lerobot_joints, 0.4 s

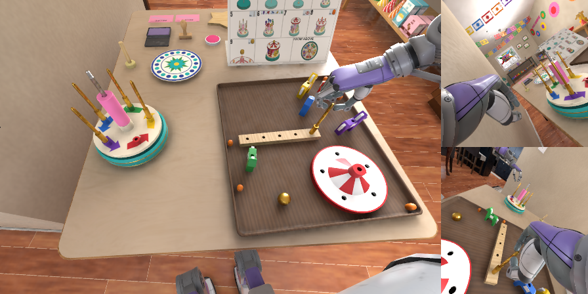R joints 105 97 -86 104 131 -58 -75, 393 -385 855, 4 9 -100, 43 90 10, 7, tips 17 31 106, 18 61 108, 6 44 74, -10 40 66. L joints 96 95 -79 108 148 -16 -66, 518 362 909, 43 -24 -87, -76 42 -50, 10, tips 15 -34 125, 21 -60 126, 4 -59 125, -12 -60 122. Torso joints 339. Base. Head -18 59. Camera 175 -21 1202, 48 -16 -86, -31 -95 0
{"right_j1.pos": 105.2, "right_j2.pos": 97.2, "right_j3.pos": -86.4, "right_j4.pos": 103.6, "right_j5.pos": 131.3, "right_j6.pos": -58.3, "right_j7.pos": -75.2, "right_grip.pos": 7, "right_thumb_x.pos": 17.3, "right_thumb_y.pos": 30.6, "right_thumb_z.pos": 106.5, "right_index_x.pos": 18.3, "right_index_y.pos": 61.2, "right_index_z.pos": 107.9, "right_middle_x.pos": 5.9, "right_middle_y.pos": 43.7, "right_middle_z.pos": 74.3, "right_ring_x.pos": -9.7, "right_ring_y.pos": 39.8, "right_ring_z.pos": 65.6, "left_j1.pos": 95.7, "left_j2.pos": 94.6, "left_j3.pos": -79.3, "left_j4.pos": 108.0, "left_j5.pos": 147.8, "left_j6.pos": -16.1, "left_j7.pos": -65.9, "left_grip.pos": 11, "left_thumb_x.pos": 14.7, "left_thumb_y.pos": -34.2, "left_thumb_z.pos": 124.5, "left_index_x.pos": 21.0, "left_index_y.pos": -59.5, "left_index_z.pos": 125.7, "left_middle_x.pos": 4.1, "left_middle_y.pos": -59.3, "left_middle_z.pos": 125.0, "left_ring_x.pos": -12.4, "left_ring_y.pos": -60.3, "left_ring_z.pos": 121.7, "t1.pos": 339.0, "forward.pos": 0.0, "left.pos": 0.0, "turn_left.pos": 0.0, "pan.pos": -18.2, "tilt.pos": 59.3}

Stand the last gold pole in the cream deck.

{"right_j1.pos": 104.8, "right_j2.pos": 97.0, "right_j3.pos": -86.8, "right_j4.pos": 103.6, "right_j5.pos": 131.4, "right_j6.pos": -57.6, "right_j7.pos": -75.7, "right_grip.pos": 0, "right_thumb_x.pos": 17.3, "right_thumb_y.pos": 35.6, "right_thumb_z.pos": 106.6, "right_index_x.pos": 18.5, "right_index_y.pos": 53.2, "right_index_z.pos": 108.1, "right_middle_x.pos": 5.8, "right_middle_y.pos": 43.8, "right_middle_z.pos": 74.6, "right_ring_x.pos": -9.7, "right_ring_y.pos": 39.9, "right_ring_z.pos": 65.2, "left_j1.pos": 95.7, "left_j2.pos": 94.6, "left_j3.pos": -79.3, "left_j4.pos": 108.0, "left_j5.pos": 147.8, "left_j6.pos": -16.1, "left_j7.pos": -66.0, "left_grip.pos": 11, "left_thumb_x.pos": 14.6, "left_thumb_y.pos": -33.9, "left_thumb_z.pos": 124.3, "left_index_x.pos": 21.0, "left_index_y.pos": -59.7, "left_index_z.pos": 125.7, "left_middle_x.pos": 4.1, "left_middle_y.pos": -59.6, "left_middle_z.pos": 125.0, "left_ring_x.pos": -12.5, "left_ring_y.pos": -60.7, "left_ring_z.pos": 121.8, "t1.pos": 339.0, "forward.pos": -0.1, "left.pos": -0.1, "turn_left.pos": 0.0, "pan.pos": -18.2, "tilt.pos": 59.3}
